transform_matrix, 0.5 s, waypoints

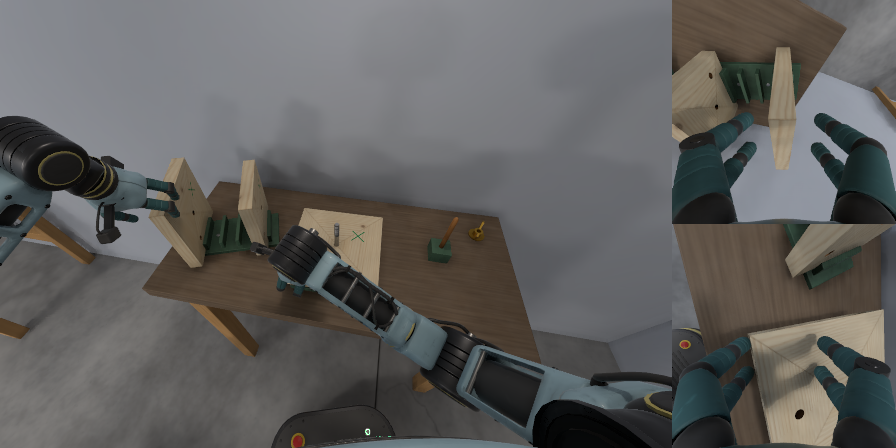R 443 46 83, 44 9 -89, 84 -39 38, 68, tips 19 -42 131, 19 43 131, -19 43 131, -19 -43 131. L 526 320 227, 47 3 -88, -6 100 0, 62, tips 18 39 131, 19 -40 131, -19 -39 131, -19 39 131. Base. Head -6 50. Camera 130 -6 602, 64 -7 -77, -11 -99 0
right matrix: 0.313 0.840 0.444 0.443 0.916 -0.390 0.091 0.046 0.250 0.378 -0.891 0.083; gripper: 0.068; thumb: 0.019 -0.042 0.131; index: 0.019 0.043 0.131; middle: -0.019 0.043 0.131; ring: -0.019 -0.043 0.131
left matrix: -0.882 -0.063 0.467 0.526 -0.054 0.998 0.032 0.320 -0.468 0.003 -0.884 0.227; gripper: 0.062; thumb: 0.018 0.039 0.131; index: 0.019 -0.040 0.131; middle: -0.019 -0.039 0.131; ring: -0.019 0.039 0.131
base: 0.000 0.000 0.000
head: -0.110 0.872

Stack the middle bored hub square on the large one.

right matrix: 0.307 0.841 0.447 0.437 0.919 -0.383 0.089 0.047 0.246 0.383 -0.890 0.089; gripper: 0.069; thumb: 0.018 -0.042 0.131
left matrix: -0.882 -0.063 0.467 0.534 -0.054 0.998 0.032 0.319 -0.468 0.003 -0.884 0.211; gripper: 0.051; thumb: 0.018 0.033 0.131; index: 0.019 -0.035 0.131; middle: -0.019 -0.034 0.131; ring: -0.019 0.034 0.131
base: 0.000 0.000 0.001
